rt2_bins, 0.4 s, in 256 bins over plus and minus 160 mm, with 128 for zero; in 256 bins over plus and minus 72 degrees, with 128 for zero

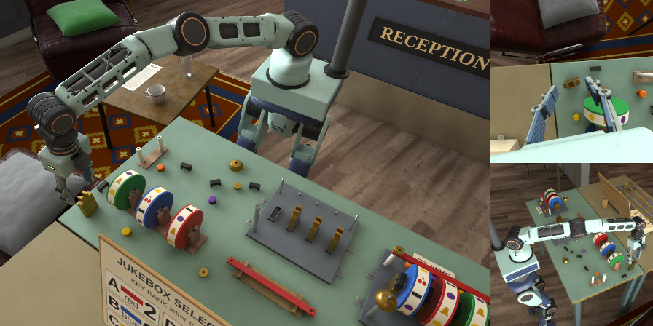R 672 -325 123, 2 -17 -98, -99 -12 0, 66. Base. Camera 941 279 855, -59 -27 -76, -46 88 5

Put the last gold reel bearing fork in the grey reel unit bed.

0 130 129 93 128 128 128 132 128 128 128
